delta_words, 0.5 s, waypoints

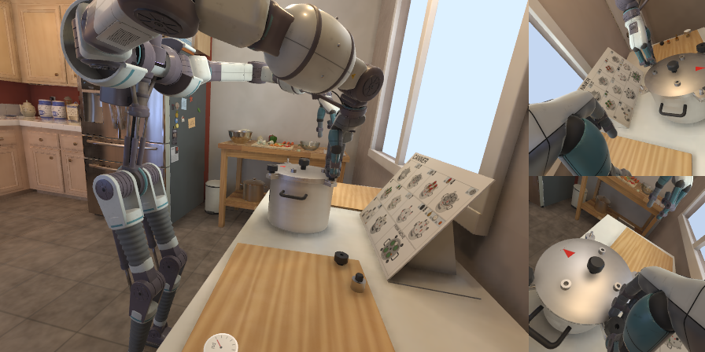R 212 143 721, -7 98 -18, 24 19 95, 23, tips 21 36 153, 34 79 154, 8 78 154. L 275 64 1115, -1 100 0, -45 0 89, 37, tips 21 -19 154, 21 -97 155, 9 -55 93. Base. Camera 1213, 2 24 97, 100 -8 0

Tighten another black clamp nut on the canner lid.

R left 1 down 2 cw 43 tipright 1 close 15t502515496i499492498m500494498 L right 0 close 1t500500500i500500500m500500500 B500500500
